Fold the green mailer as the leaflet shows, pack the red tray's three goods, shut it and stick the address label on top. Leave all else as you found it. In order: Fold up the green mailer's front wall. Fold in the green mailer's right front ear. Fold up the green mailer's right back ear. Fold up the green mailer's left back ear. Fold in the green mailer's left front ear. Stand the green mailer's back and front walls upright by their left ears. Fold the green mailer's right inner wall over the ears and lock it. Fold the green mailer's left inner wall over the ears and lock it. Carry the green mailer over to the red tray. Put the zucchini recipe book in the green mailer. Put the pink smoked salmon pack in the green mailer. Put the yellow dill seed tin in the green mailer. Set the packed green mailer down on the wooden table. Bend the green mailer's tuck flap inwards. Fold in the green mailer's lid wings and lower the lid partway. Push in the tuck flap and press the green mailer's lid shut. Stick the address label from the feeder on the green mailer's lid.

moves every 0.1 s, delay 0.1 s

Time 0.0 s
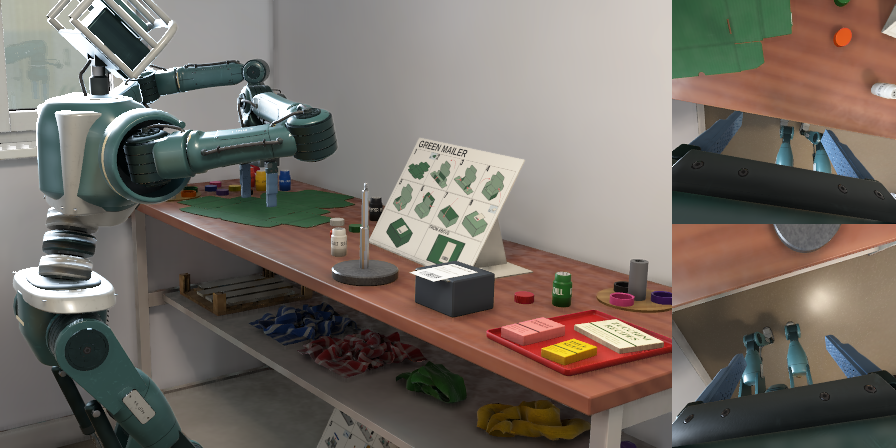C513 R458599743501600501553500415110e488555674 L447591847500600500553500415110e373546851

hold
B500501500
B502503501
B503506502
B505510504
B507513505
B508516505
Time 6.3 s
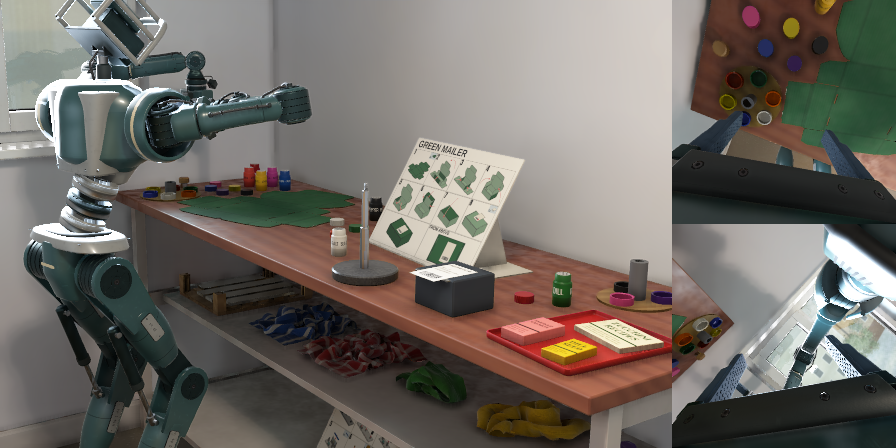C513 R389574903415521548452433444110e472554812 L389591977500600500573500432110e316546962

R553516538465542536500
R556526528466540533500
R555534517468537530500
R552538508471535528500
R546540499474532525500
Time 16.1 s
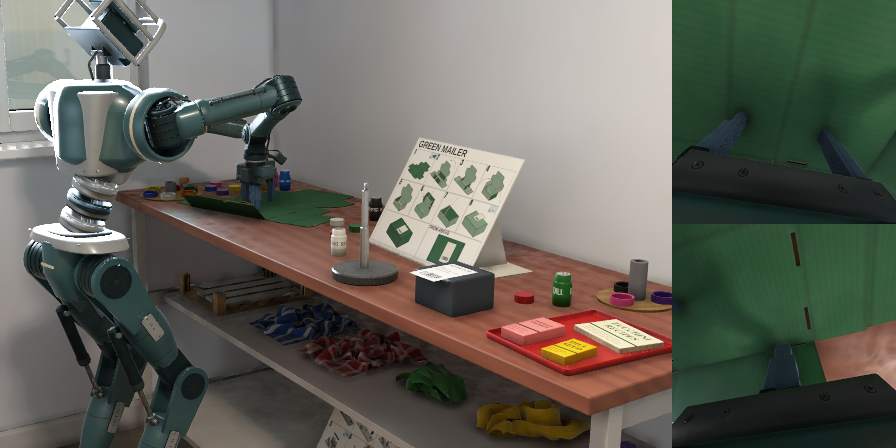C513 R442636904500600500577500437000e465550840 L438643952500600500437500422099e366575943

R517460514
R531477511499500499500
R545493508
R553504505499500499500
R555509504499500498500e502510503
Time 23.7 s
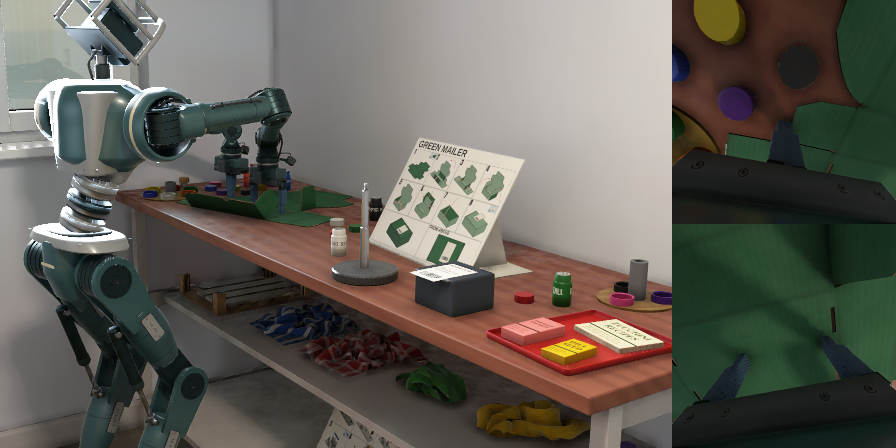C513 R449643924500600501578500438100e458560856 L414644978497600503579504439000e346572957

L509487495
L510485494
L512483492
L514481490
L518482486
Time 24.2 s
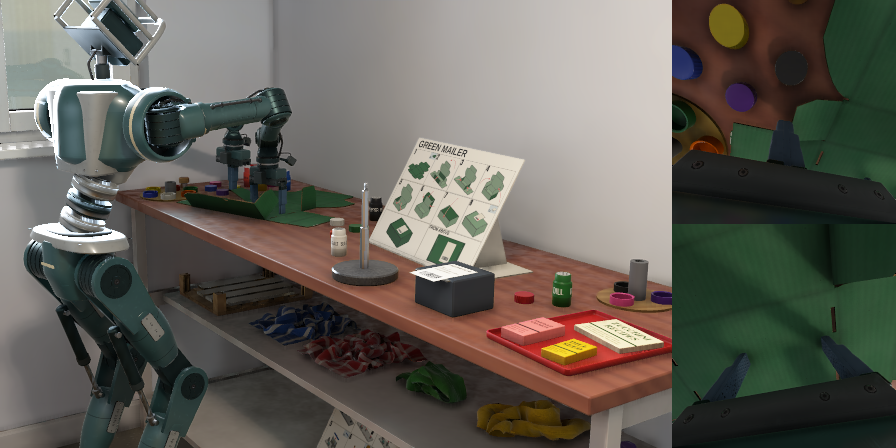C513 R449643925501600501578500437099e458560856 L416636977496600503579505439000e347569957

L522485483
L528495480501501497500e516494490
L533506478504501494500e517496490
L532507482507500494500e514500490
L528509484507500494500e514504491
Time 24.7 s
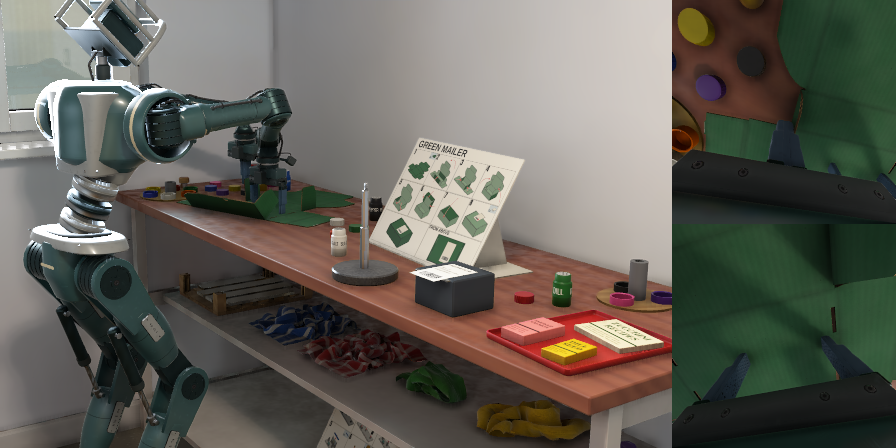C513 R449643925501600501578500437099e458560856 L427631969501600507579503438000e354565953

L523515486505500495500e513506492
L519520489504500497500e512508490
L513521493
L508520496500500499500
L504515499
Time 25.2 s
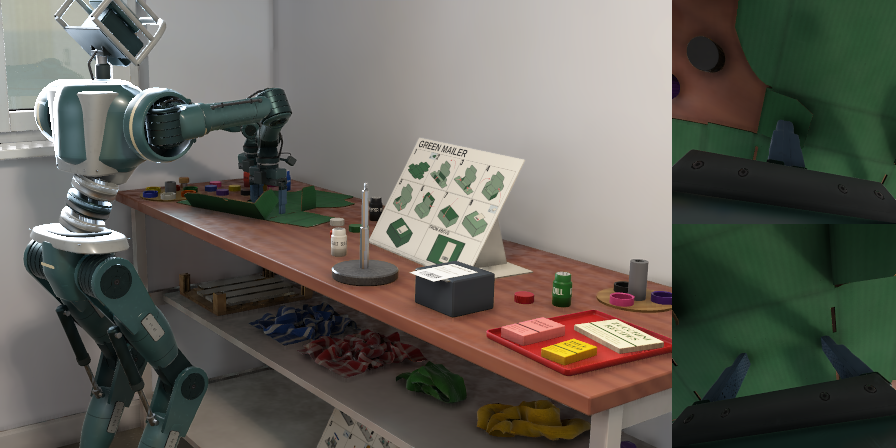C513 R449643925501600501578500437099e458560856 L439639961508598516579504439000e362569948

L502509500
hold
hold
L500482497495501502500
L497461492491501503500
L485458485491500504500
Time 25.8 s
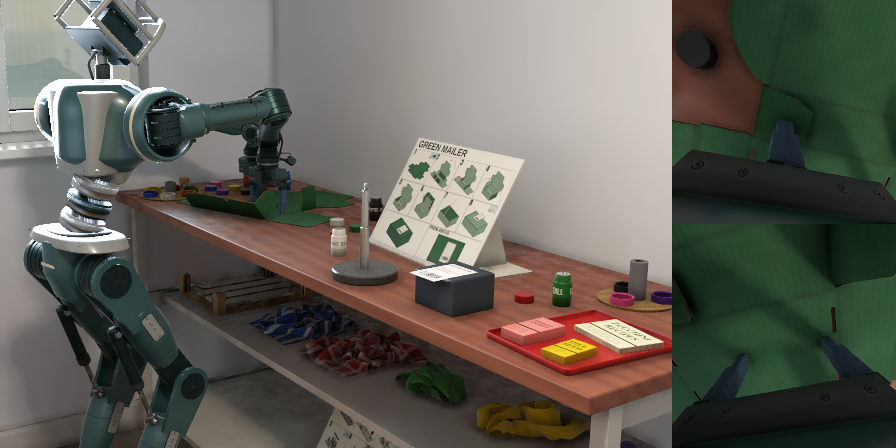C513 R449643925500600501578500437099e458560856 L439638960508599513579502438000e362570947

L472469476492501506500e478478515
L464481473494505505500e473481518
L459489472496510504500
L456495471498514503500
L455499470499516501500
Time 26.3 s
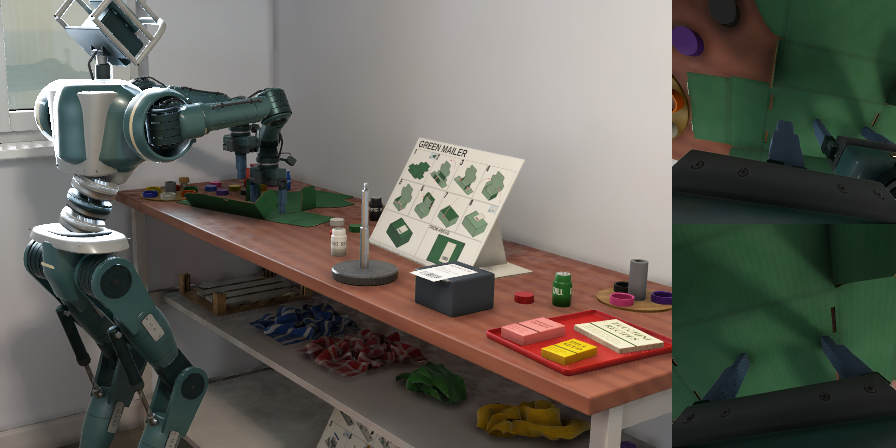C513 R449643925501600501578500437099e458560856 L424622947501600501573500432000e350560955

L454500470499517501500e465493514
L454500471499518501500
L455502471499518501500
L457506473499517501500
L460515477499516501500
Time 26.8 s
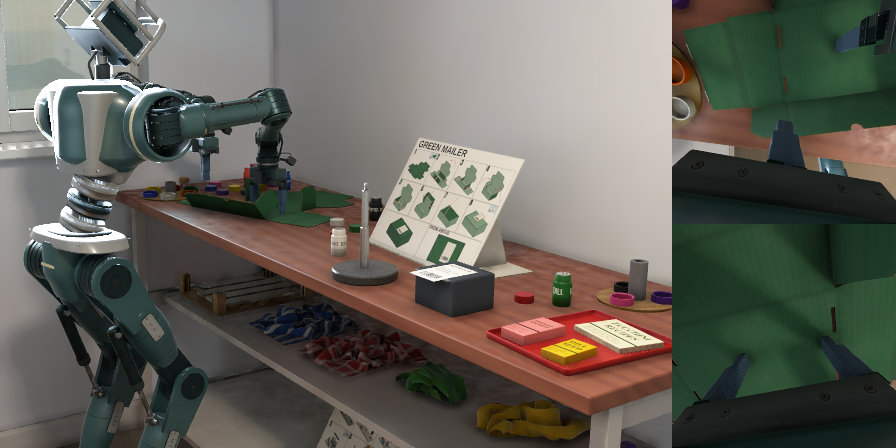C513 R449643925501600501578500437099e458560856 L401621931501600501551500414000e332557962

L464526482499515501500e483509504
L481539495500515501500e492516503
L499545510500516500500e498521502
L514530529499516500500e500514500
L522511542499516501500e500504500
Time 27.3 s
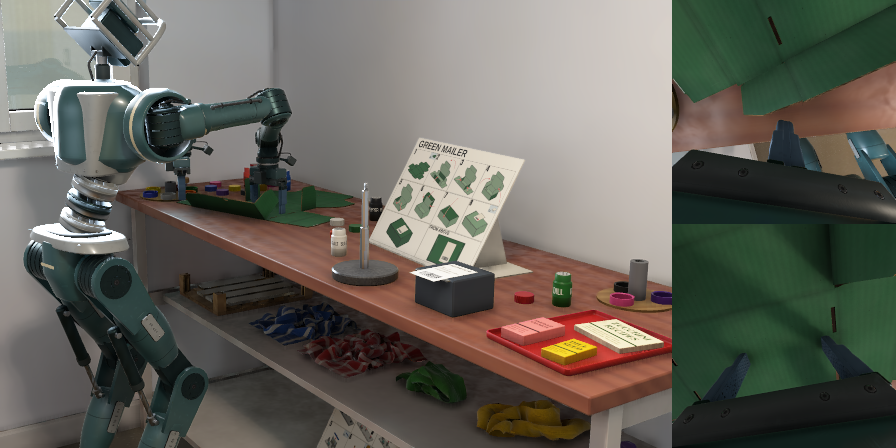C513 R449643925501600501578500437099e458560856 L385637924501600500520500402000e325565964

L525502538500516500500e505499499
L525501527500517500500
L527501516500517500500
L530501507500516500500
L528501496500516500500
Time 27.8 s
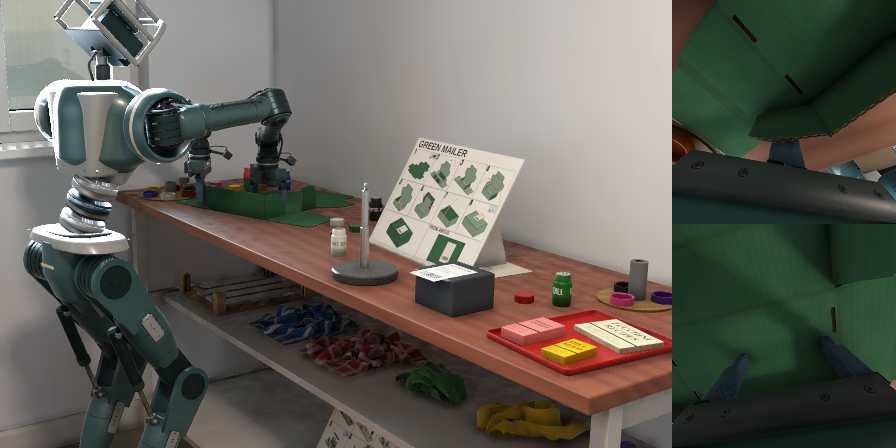C513 R449643925501600501578500437099e458560856 L397640940500600500489500401000e329566963

L523501488500517500500
L521501485500517500500
L520501485500516499500
L516502484500516499500
L512502484500516500500
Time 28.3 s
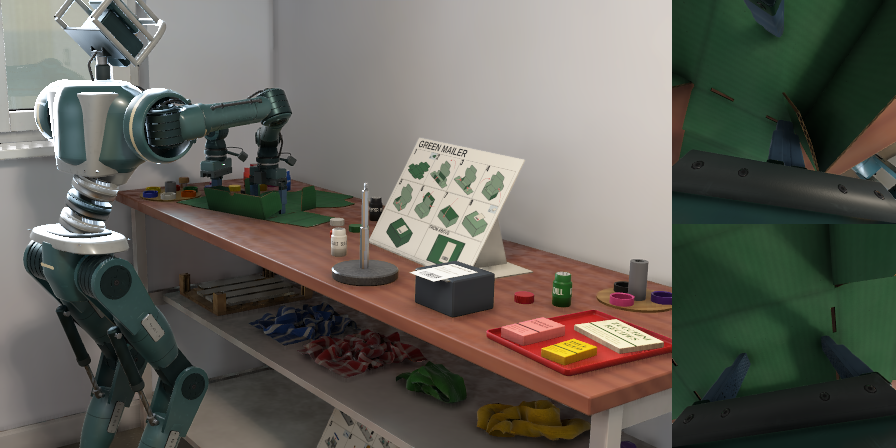C513 R449643925501600501578500437099e458560856 L410639935500600500459500409000e341567959

L507501485500515500500e511498495
L502501487500512500500e506497497
L500501492500507500500e502499499
L500502496e502500499
hold
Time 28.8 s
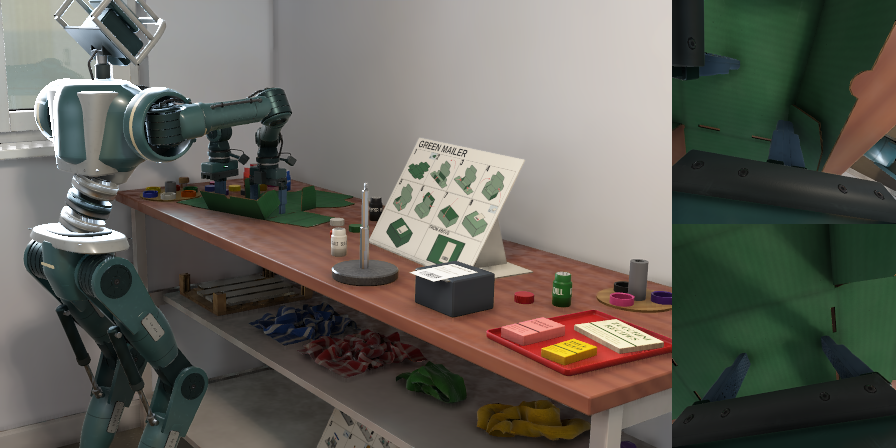C513 R449643925501600501578500437099e458560856 L412639927500600501438501422000e347567957

L502498500499499500540
L506480505499499500540
L509462510499500500540
L507456510500500501540
L503461511500500501540e495477500
